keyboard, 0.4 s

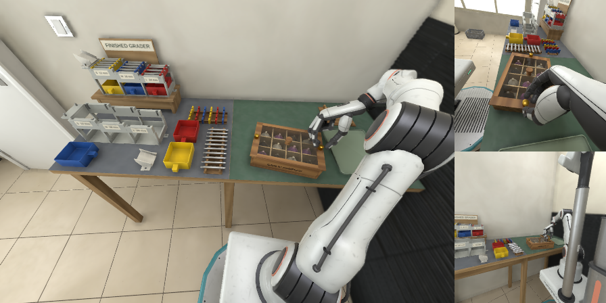R 397 521 470, -14 91 -40, -89 6 46, 19, tips 19 45 176, 34 88 178, 8 83 172, -15 61 79, -31 60 72. Base. Camera 614, 0 77 64, 100 0 0

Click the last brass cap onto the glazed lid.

> i3 l1 z4 thumb 0 1 0 middle 1 4 2 ring 1 0 0 little -2 0 0
